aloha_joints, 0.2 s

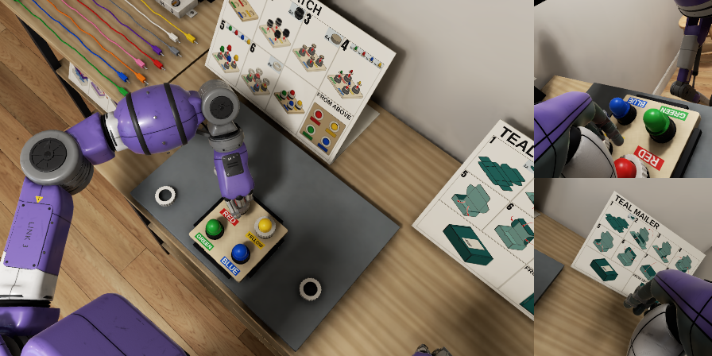R joints 144 52 -72 112 -97 98 -122, 501 -181 268, 0 0 -100, 100 0 0, 96, tips 15 -12 123, 21 106 124, 4 106 125, -13 107 122. L joints 135 51 -102 72 135 -91 -93, 526 254 87, 0 0 -100, 39 92 0, 40, tips 16 -9 124, 15 -84 126, 7 -44 71, -10 -40 64. Torso joints 327. Base. Camera 350 -79 987, 26 33 -91, 77 -63 0
[2.350, 0.887, -1.776, 1.251, 2.352, -1.595, -1.618, 0.42, 0.016, -0.009, 0.124, 0.015, -0.084, 0.126, 0.007, -0.044, 0.071, -0.010, -0.040, 0.064, 2.520, 0.912, -1.262, 1.960, -1.693, 1.715, -2.128, 1.00, 0.015, -0.012, 0.123, 0.021, 0.106, 0.124, 0.004, 0.106, 0.125, -0.013, 0.107, 0.122, 0.327, 0.000, 0.000, 0.000]

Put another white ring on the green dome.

[2.438, 1.116, -1.837, 1.493, 2.318, -1.386, -1.314, 0.42, 0.016, -0.009, 0.124, 0.015, -0.084, 0.125, 0.007, -0.044, 0.074, -0.010, -0.040, 0.066, 2.520, 0.913, -1.262, 1.961, -1.693, 1.715, -2.128, 1.00, 0.015, -0.012, 0.123, 0.021, 0.106, 0.124, 0.004, 0.106, 0.125, -0.013, 0.107, 0.122, 0.327, 0.000, 0.000, 0.000]
